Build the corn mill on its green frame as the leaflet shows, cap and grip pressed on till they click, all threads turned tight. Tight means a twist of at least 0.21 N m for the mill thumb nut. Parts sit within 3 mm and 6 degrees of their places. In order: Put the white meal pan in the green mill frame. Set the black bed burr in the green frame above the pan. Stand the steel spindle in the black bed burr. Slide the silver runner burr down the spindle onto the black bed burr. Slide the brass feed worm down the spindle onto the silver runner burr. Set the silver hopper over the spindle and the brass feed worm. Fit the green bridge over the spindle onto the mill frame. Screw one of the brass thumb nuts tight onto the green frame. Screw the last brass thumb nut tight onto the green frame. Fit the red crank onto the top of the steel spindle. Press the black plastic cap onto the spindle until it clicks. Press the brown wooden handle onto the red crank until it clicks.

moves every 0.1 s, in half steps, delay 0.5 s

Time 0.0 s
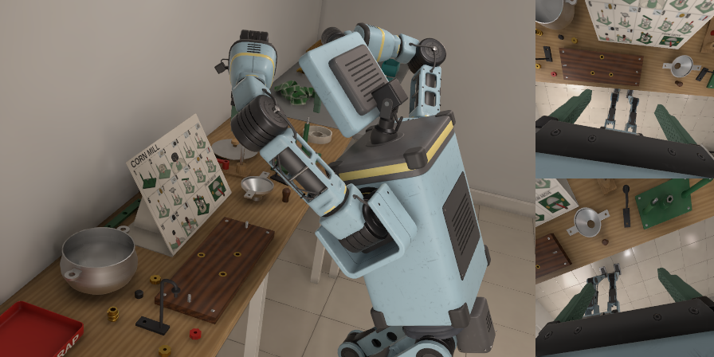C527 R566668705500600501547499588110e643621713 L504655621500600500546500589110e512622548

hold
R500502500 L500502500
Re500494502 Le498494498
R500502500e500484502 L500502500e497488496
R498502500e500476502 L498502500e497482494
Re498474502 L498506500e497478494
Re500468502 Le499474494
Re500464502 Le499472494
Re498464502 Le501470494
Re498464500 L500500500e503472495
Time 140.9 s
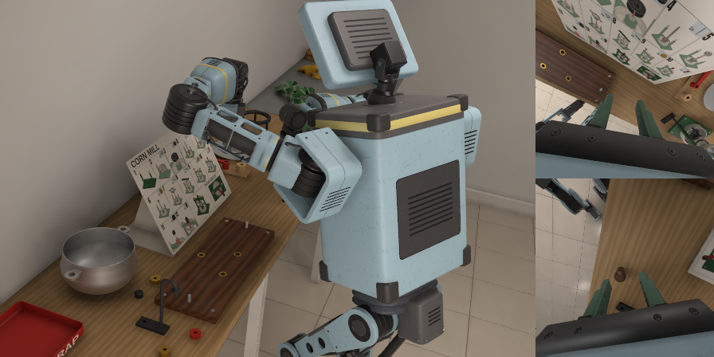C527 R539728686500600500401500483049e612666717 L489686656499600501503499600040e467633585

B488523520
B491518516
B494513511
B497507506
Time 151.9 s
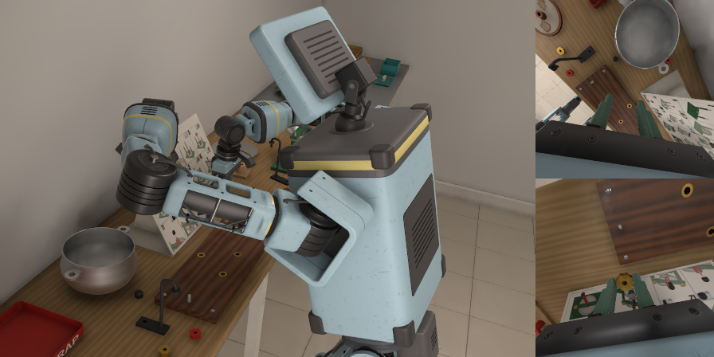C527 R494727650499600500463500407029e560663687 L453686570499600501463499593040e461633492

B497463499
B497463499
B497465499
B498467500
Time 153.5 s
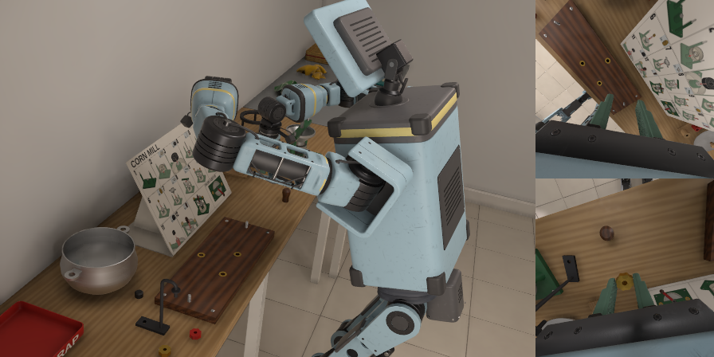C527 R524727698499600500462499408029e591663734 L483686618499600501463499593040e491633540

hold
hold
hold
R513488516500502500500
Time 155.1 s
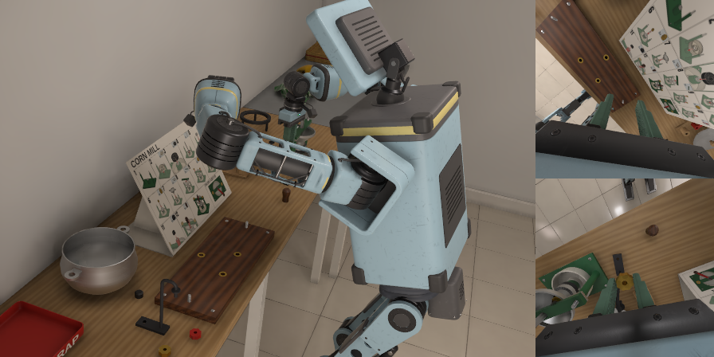C527 R543712722499600500448499415029e616656746 L484686620499600501463499593040e493633543

R523490602502520500500
R520496602502518500500e508494499
R516498603502518500500e498494500
R513500599502516500500e492496499
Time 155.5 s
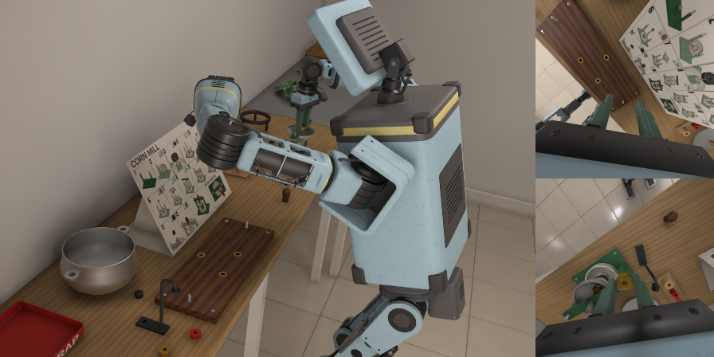C527 R554703739500600499435499424029e631653747 L484686620499600501463499593040e493633543

R514506593500514500500e484500501
R510500582500510502500
R509510567502508500500
R506514548
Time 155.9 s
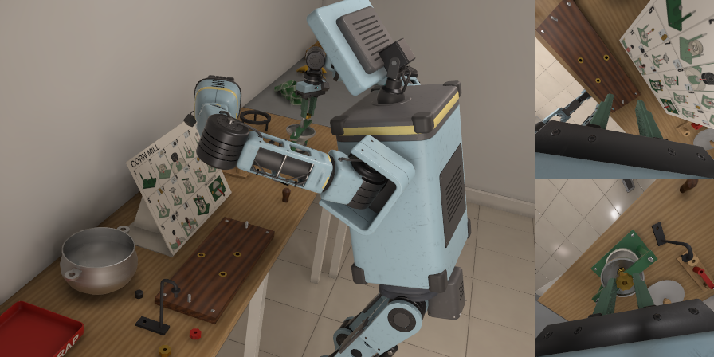C527 R561700764500600500424500435029e636653747 L484686620499600501463499593040e493633543

R503514532
R501510516
hold
R500500500
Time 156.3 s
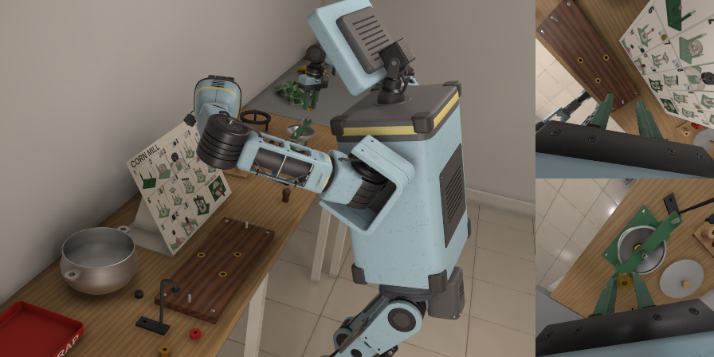C527 R564701783500600499418499443029e633652747 L484686620499600501463499593040e493633543

hold
hold
hold
hold
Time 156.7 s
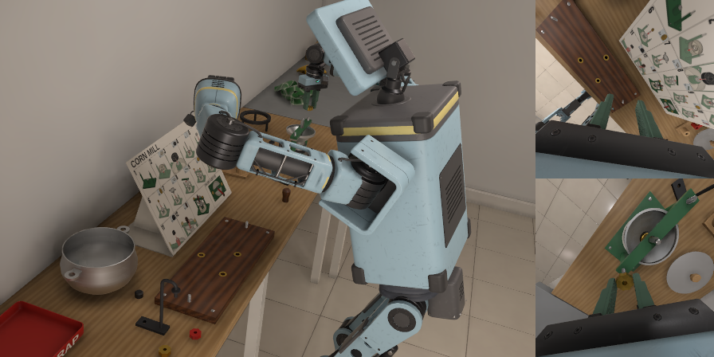C527 R565703789500600500417500444029e630653747 L484686620499600501463499593040e493633543

R500502500
R500506500
R500510500
R500512500
R500512500
R502512500
R502512500
R500512502
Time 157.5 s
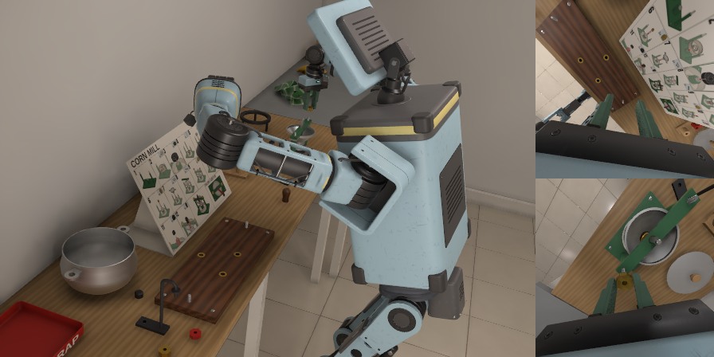C527 R565704789500600500417500444029e630653747 L484686620499600501463499593040e493633543

R500510502
R500510500
R500508500
R500506500
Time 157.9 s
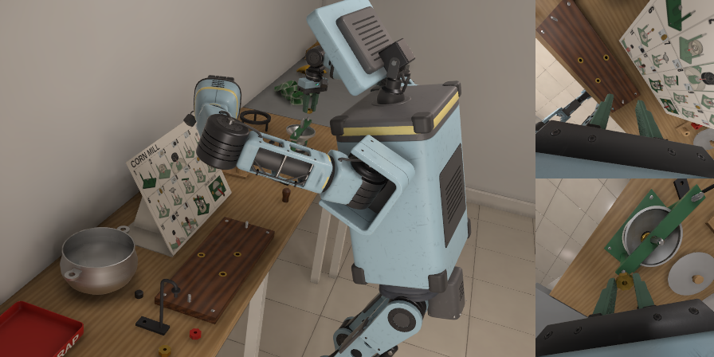C527 R565706789500600500417500444029e630654747 L484686620499600501463499593040e493633543

R500506500
R500506500
R500506500
R500506500
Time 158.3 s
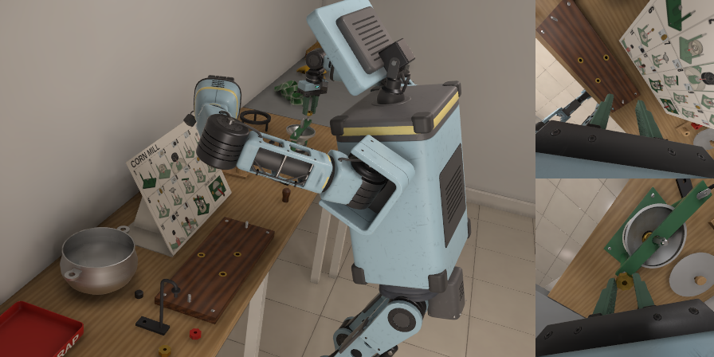C527 R565709789500600500417500444029e630655747 L484686620499600501463499593040e493633543

R500508500
R500508500
R500506500
R500506500
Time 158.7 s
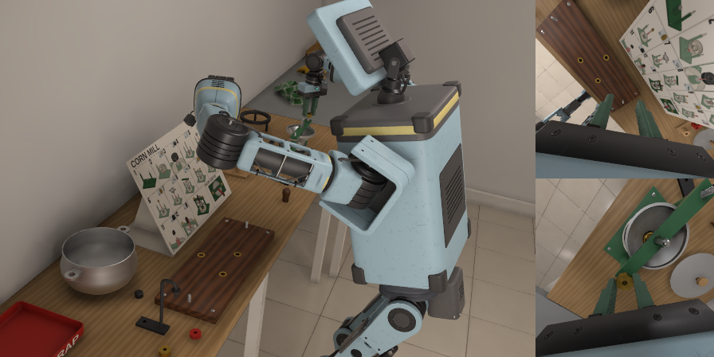C527 R565710789500600500417500444029e630655747 L484686620499600501463499593040e493633543

R500506500
R500506498
R500508498
R500500500
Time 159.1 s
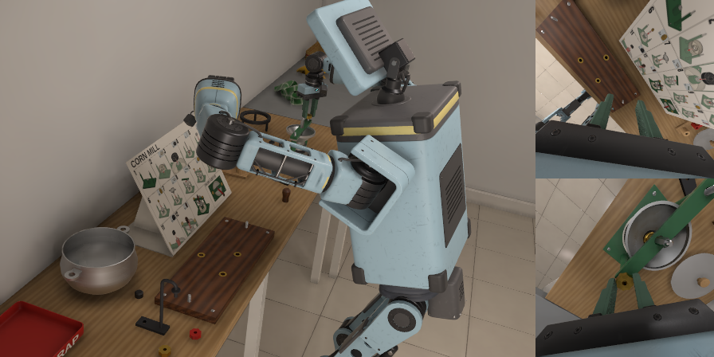C527 R565712789500600500417500444029e630656747 L484686620499600501463499593040e493633543

hold
hold
hold
hold
hold
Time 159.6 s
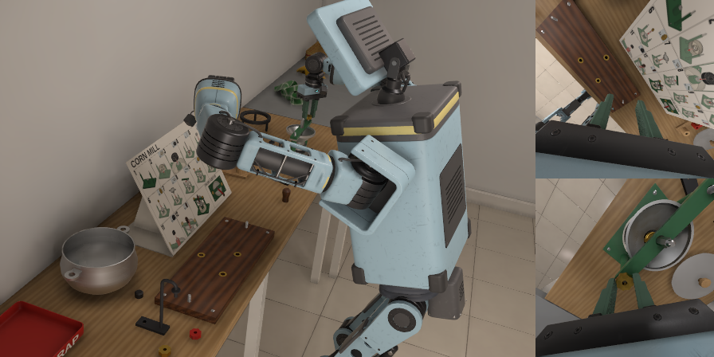C527 R566713789500600501417500444029e630656747 L485686620499600501463499593040e493633543

R498500498498544500500
R498500498498588500500
R498500498498604500500
R498500498498602500500
R498500498498578500500e500496500
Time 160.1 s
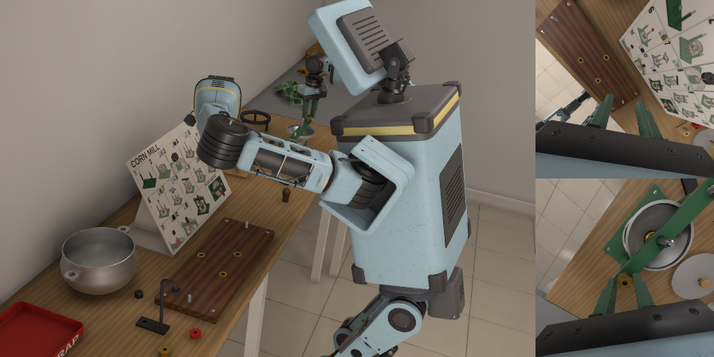C527 R566713789500600500417500444029e630656747 L484686620499600501463499593040e493633543

R498500498498550500500
R498500498500536500500
R498500498500534500500
R498500498498536500500
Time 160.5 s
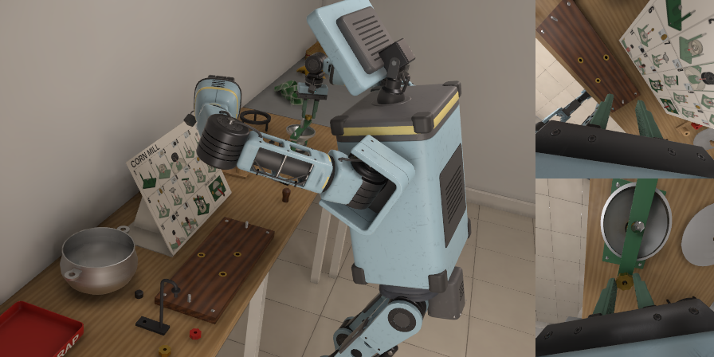C527 R566713789500600500400500502029e630657747 L485686620499600501463499593040e493633543

R498500498498540500500
R498500498498564500500
R498500498498590500500
R498500498498602500500e500496500
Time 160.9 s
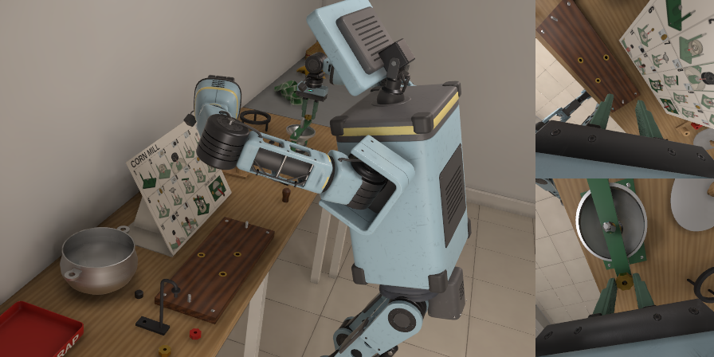C527 R566713789500600500408500539029e630657747 L485686620499600501463499593040e493633543

R498500498498600500500
R498500498498578500500
R498500498498550500500
R498500498498536500500
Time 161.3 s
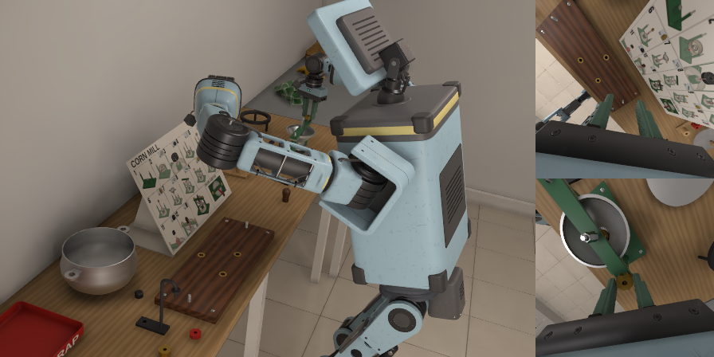C527 R566713789500600500432500573029e630657747 L485686620499600501463499593040e493633543

R498500498498534500500
R498500498498534500500
R498500498498540500500
R498500498496564501500
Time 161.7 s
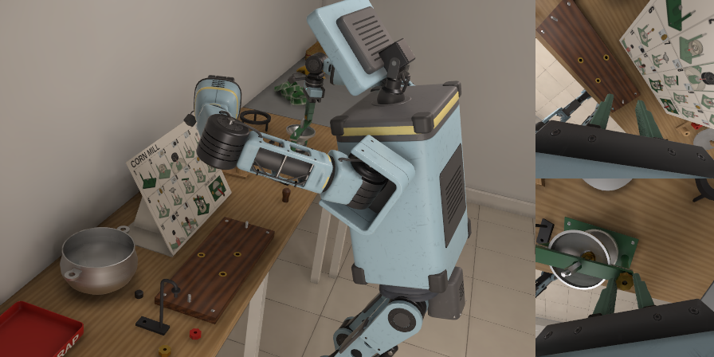C527 R566713789500600501489499599029e630657747 L485686620499600501463499593040e493633543

R498500498496590501500e498494500
R498500498496602501500
R498500498498606500500
R498500498498606500500
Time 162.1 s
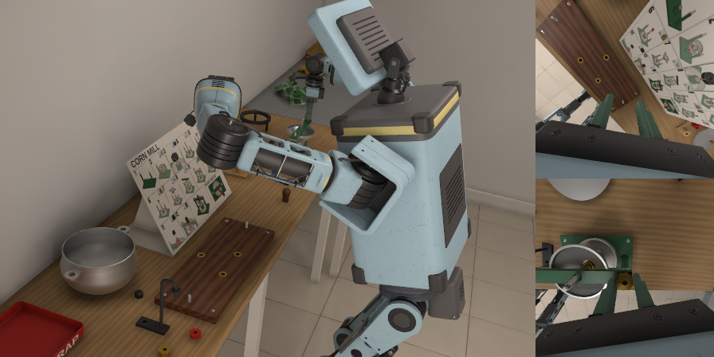C527 R566713789500600501516499599029e630657747 L485686620499600501463499593040e493633543

R498500498496606501500
R498500498496606501500e500498498
R498502498498606502500
R498502498498606500500
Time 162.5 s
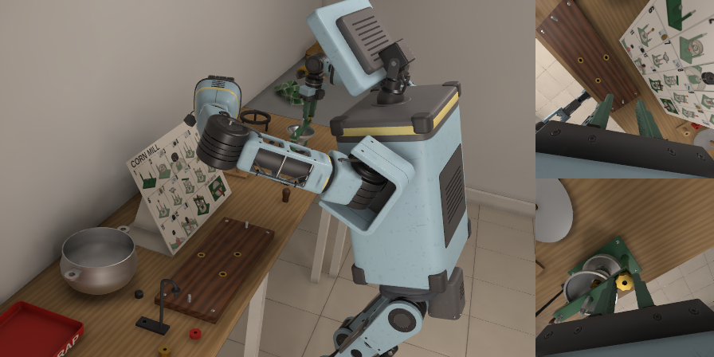C527 R566713789500600501573500568029e630657747 L485686620499600501463499593040e493633543

R498502498498600500500
R498500498500576500500
R498500498500550500500
R498500498498538502500e504494499
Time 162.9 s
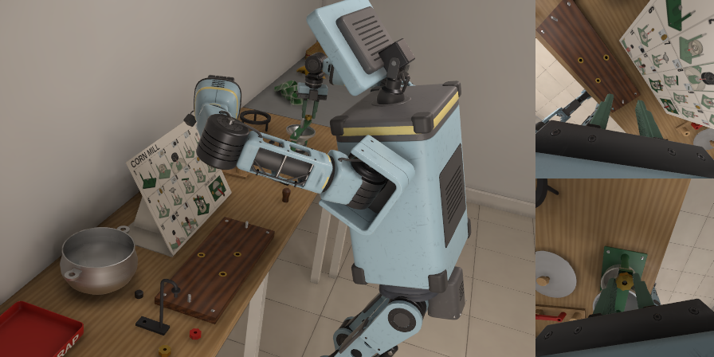C527 R566713789500600500600500495029e630657747 L484686620499600501463499593040e493633543

R498500498498536500500
R498500498500536500500
R498500498500538500500
R498502498498562500500
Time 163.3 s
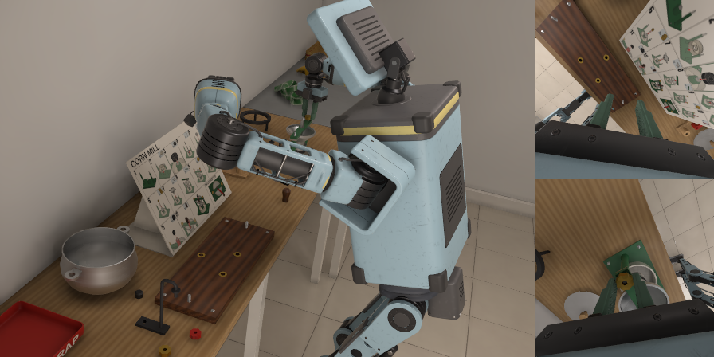C527 R566713789500600500577500437029e630657747 L484686620499600501463499593040e493633543

R498502498498590500500
R498502498498604500500
R498502498498600500500e502496500
R498502498498562500500
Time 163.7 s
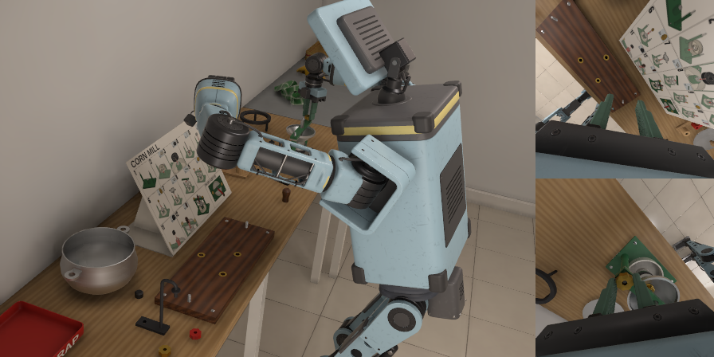C527 R566713789500600500557500418029e630657747 L485686620499600501463499593040e493633543

R498502498498522500500
hold
hold
R500500500500500500500
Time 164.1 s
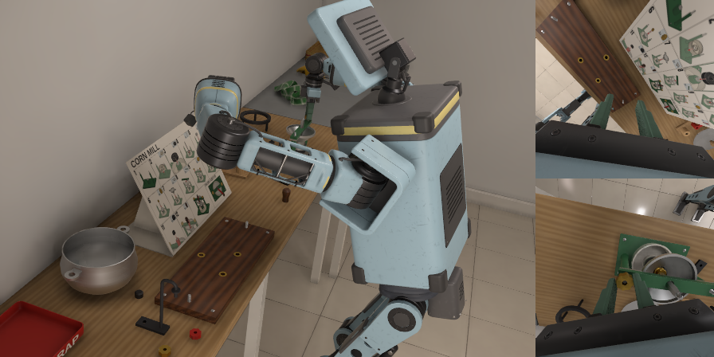C527 R566713789500600501495501400029e630658747 L485686620499600501463499593040e493633543

hold
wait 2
R498500498498456500510
R498502498498414500508
R500502500500398500500
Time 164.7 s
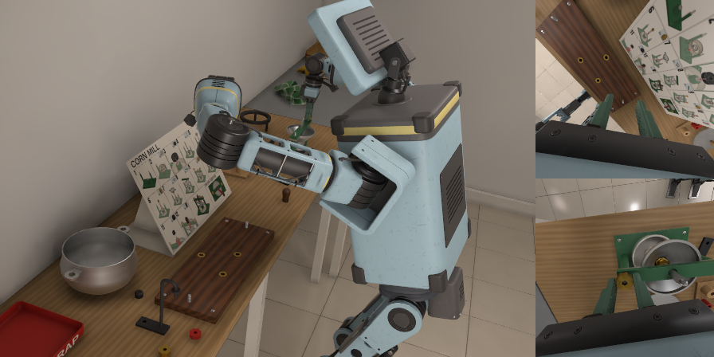C527 R566713789500600501476501403029e630657747 L485686620499600501463499593040e493633543

R500500500502394502500
R500500500502390502500e504494499
R500500500502390500500
R500498500502390500500
R500502500500390500500
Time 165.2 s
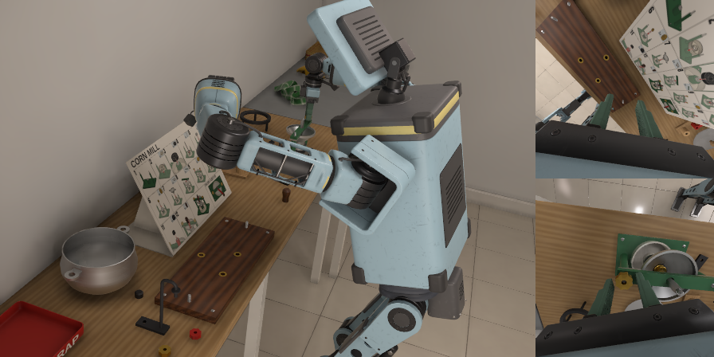C527 R565713789500600500507500400037e630657747 L484686620499600501463499593040e493633543

R500500500500390500500
R500500500502388500500e500496500
R500500500502388502500
R500500500500390502500
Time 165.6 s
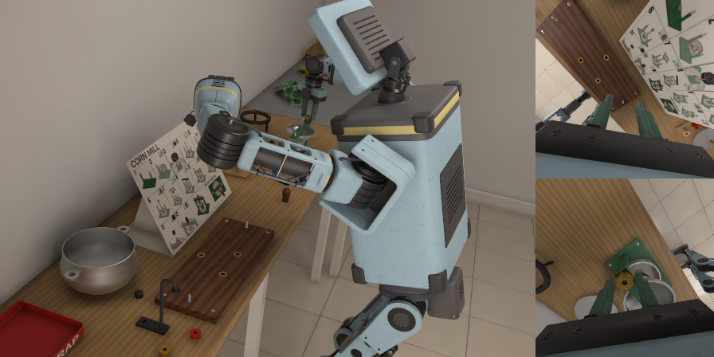C527 R565713789499600500577501436037e630657747 L484686620499600501463499593040e493632543

R502500500502390500500
R500500500502390500500e500496500
R500500500502390500500
R500500500502392500500
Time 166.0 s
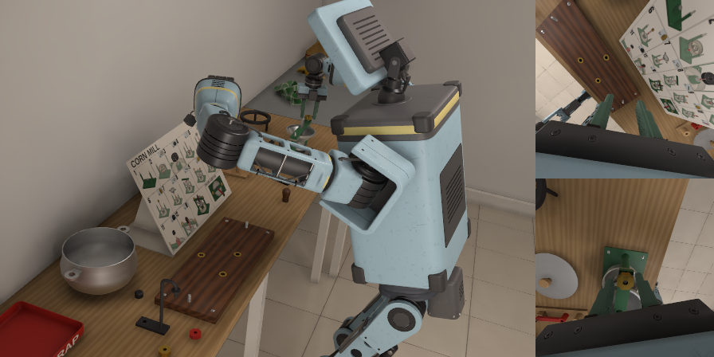C527 R565713789500600500599500513037e630657747 L484686620499600501463499593040e493633543

R500500500502390500500
R500500500500390500500
R500500500500390500500e502494498
R500500500502390502500
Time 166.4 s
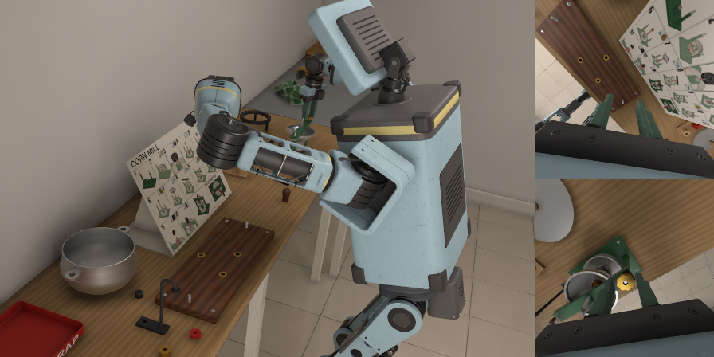C527 R565713789500600500558500582037e630657747 L484686620499600501463499593040e493633543

R500498500502390502500
R502502500502390500500
R500500502502390500500
R500500500500390500500e498496500
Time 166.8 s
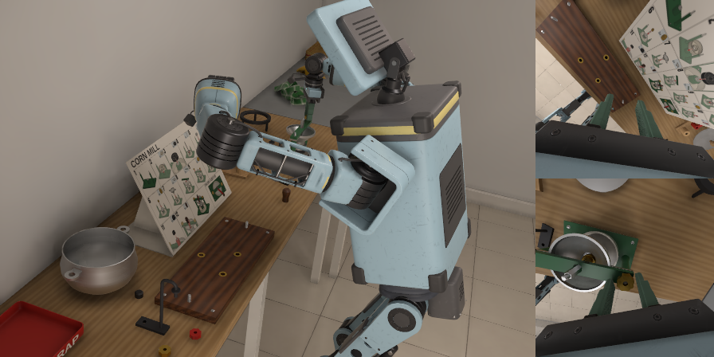C527 R565713789500600500480500598037e630657747 L484686620499600501463499593040e493633543

R500500500500390500500
R498500500502390502500
R500500500502390502500
R500500500502392500500e500496500
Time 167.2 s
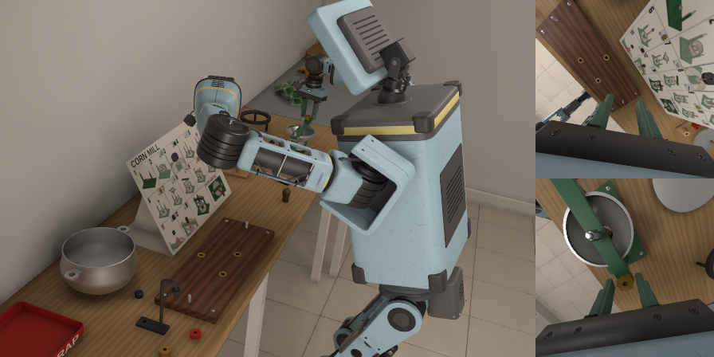C527 R565713789500600500414500552037e630657747 L484686620499600501463499593040e493633543

R500500500500426500500
R500500500500470500500
hold
hold
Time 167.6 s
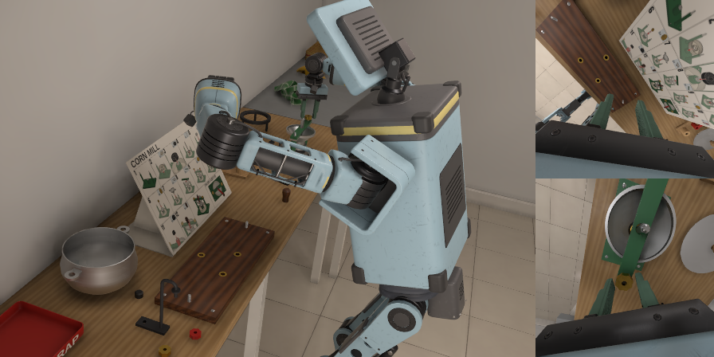C527 R565713789500600500401500483037e630657747 L484686620499600501463499593040e493633543

R500500500500546500484
R500500500498592500500
R500500500498610500500
R498500498498610500500e500496500
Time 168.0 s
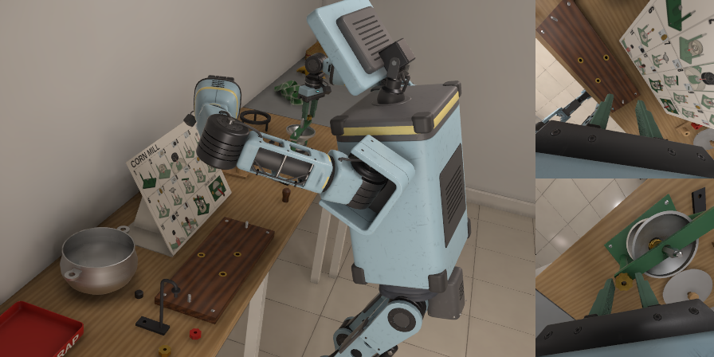C527 R565713789500600500431500428037e630657747 L484686620499600501463499593040e493633543

R498500498498612500500
R498500498498612500500
R498500498498610500490
R498500498498610500500
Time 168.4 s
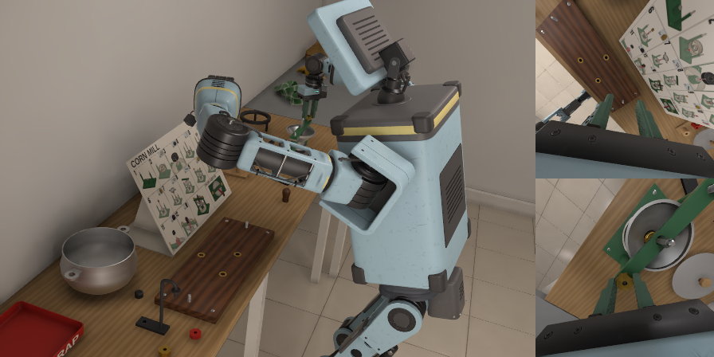C527 R566713789500600500412500453029e630657747 L484686620499600501463499593040e493633543

R498500498498610500500e498496500
R498500498496610501500
R498500498496610501500
R498500498496610501500
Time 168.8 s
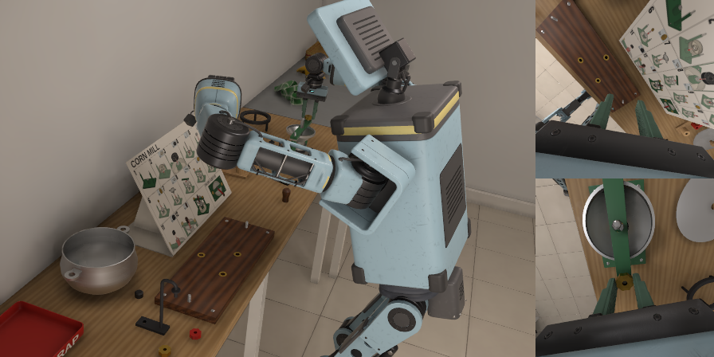C527 R566713789500600500406499533029e630657747 L484686620499600501463499593040e493633543

R498500498498610500500
R498500498496610501500e498496500
R498500498496612501500
R498500498496610501500
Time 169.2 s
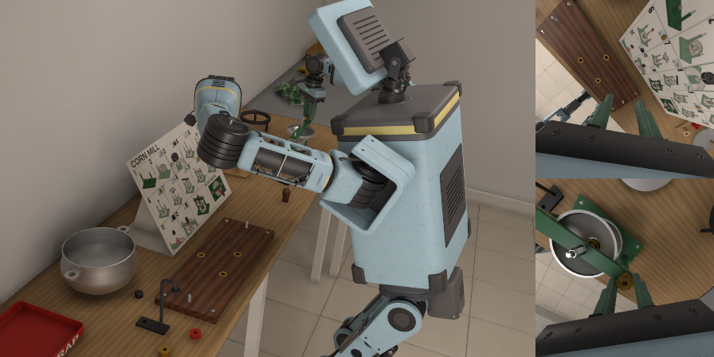C527 R566713789499600501460499592028e630657747 L485686620499600501463499593040e493633543

R498500498496610501500
R498500498498610500500e500498500
R498500498498610500500
R498500498498610500500
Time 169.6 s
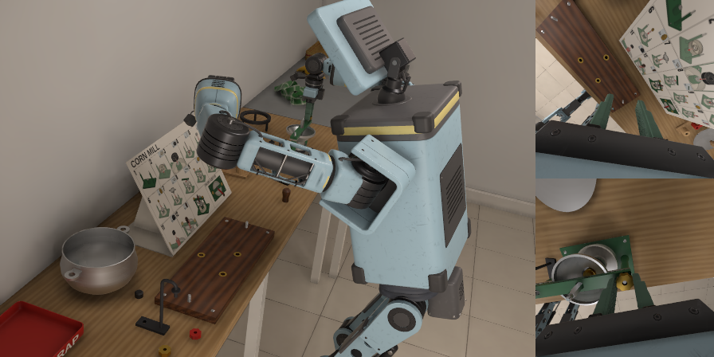C527 R566713789500600501540499592028e630657747 L485686620499600501463499593040e493633543

R498500498498610500500
R498500498498610502500e502496500
R498500498498612500500
R498500498498612500500
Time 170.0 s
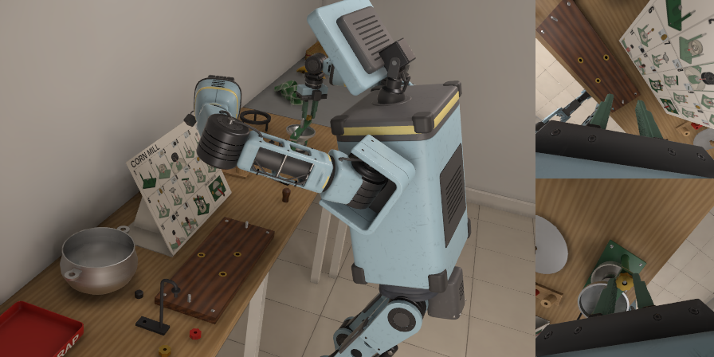C527 R566713789500600501594500533028e630657747 L484686620499600501463499593040e493633543

R498500498498610500500
R498500498498604500500
R498500498498578500500
R498500498498552500500e500494500
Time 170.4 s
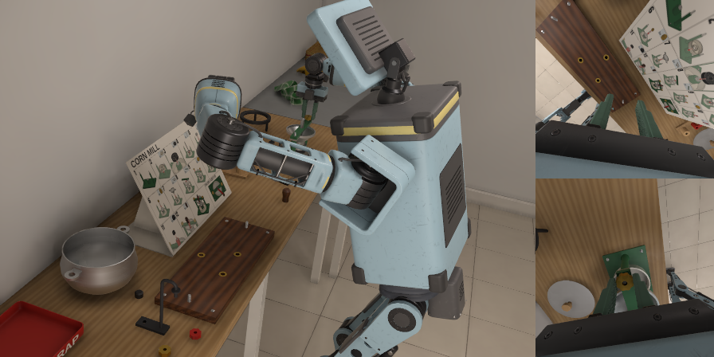C527 R566713789500600501588500453028e630657747 L485686620499600501463499593040e493633543

R498500498498540500500
R498500498498536500500
R498500498498536500500
R498500498498534502500
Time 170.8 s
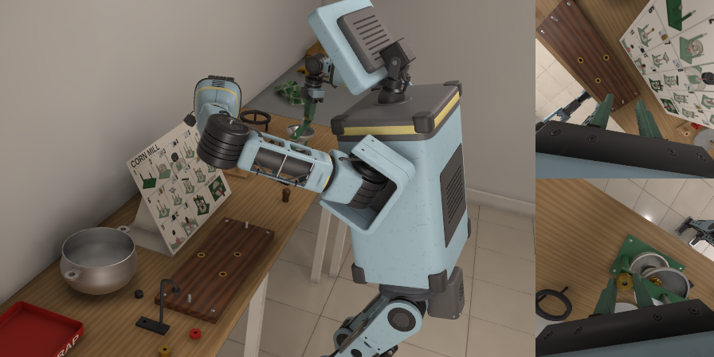C527 R566713789500600501527500404028e630658747 L484686620499600501463499593040e493633543

R498500498498522502500
hold
R498500498498500500500
hold
